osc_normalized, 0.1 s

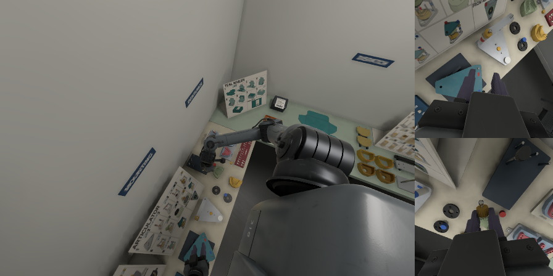R 298 -289 119, 0 5 -100, 64 -76 -4, 20. L 158 94 170, 17 -52 -84, -72 -64 25, 35. Base. Camera 188 -59 1018, 21 -43 -88, -90 -43 0

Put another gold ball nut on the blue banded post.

[-0.061, 0.134, 0.016, 0.100, 0.006, 0.076, 1.00, 0.032, -0.067, 0.021, -0.096, 0.029, -0.197, 0.26, 0.000, 0.000, 0.000]
